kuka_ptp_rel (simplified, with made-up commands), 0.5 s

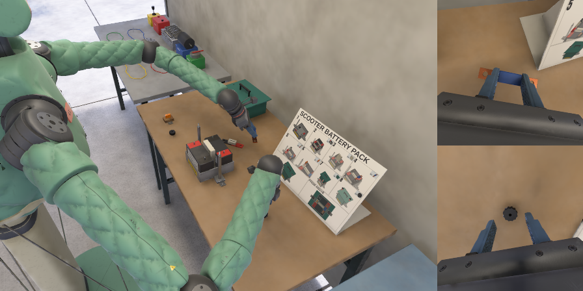R joints 42 59 -55 107 -114 89 -75, 703 -390 58, 0 0 -100, 90 43 0, 54. L joints 73 27 -91 98 -134 62 56, 853 -54 125, 51 -23 -83, -41 -91 0, 39. Torso joints 809. Base. Camera 223 -990 1018, 33 68 -66, 90 -44 -1

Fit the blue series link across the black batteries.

R: PTP_REL {A1 -0.01, A2 0.00, A3 0.00, A4 -0.09, A5 0.03, A6 -0.04, A7 -0.08}
L: PTP_REL {A1 3.62, A2 4.45, A3 -3.00, A4 8.89, A5 16.49, A6 -9.85, A7 -30.81}
L: GRIP(29.3)
